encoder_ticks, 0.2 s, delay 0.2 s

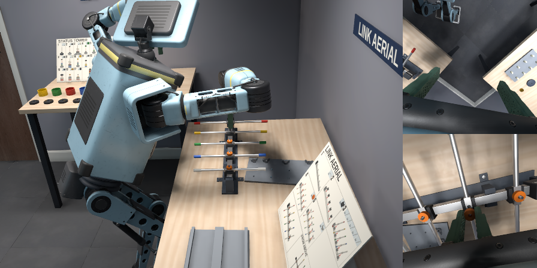R joints 126 30 -98 115 92 -83 114, 434 -92 879, 0 0 -100, 50 86 0, 19. L joints 43 116 25 126 135 -103 44, 289 356 1137, 0 0 -100, 0 100 0, 110. Torso joints 366. Base. Camera -296 -1437 1628, 36 81 -46, 90 -43 -7
3477,2388,932,3351,3098,1101,3349,19,2541,3372,2333,3478,3581,882,2546,110,366,0,0,2048

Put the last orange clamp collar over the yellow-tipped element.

3474,2388,931,3356,3095,1103,3355,0,2540,3371,2333,3479,3581,882,2546,110,366,0,0,2048
